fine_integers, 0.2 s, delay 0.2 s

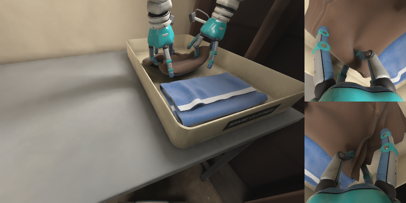R 629 -190 867, 7 26 -96, 35 -91 -22, 5, tips 0 -8 123, 76 0 122, 0 11 122, -76 0 122. L 574 -41 863, 19 -16 -97, 27 -94 21, 3, tips 0 6 122, 79 0 121, 0 -11 121, -79 0 121. Base. Head 0 43. Camera 160 0 1046, 73 0 -68, 0 -100 0
62901,-19032,86695,-28459,-5039,-1611,473,0,-762,12341,7567,0,12208,0,1051,12227,-7574,0,12204,57368,-4051,86309,29104,4391,2511,347,0,560,12211,7891,0,12079,0,-1127,12078,-7892,0,12079,0,0,0,10,7506

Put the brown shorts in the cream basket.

61980,-19828,84735,-28776,-4981,-587,1,0,1817,10446,7472,0,12258,0,-2119,9564,-7565,0,12211,56479,-4783,84461,29196,4622,1432,0,0,-1716,10447,7924,0,12058,0,1817,9728,-7925,0,12057,0,0,2,-5,7499
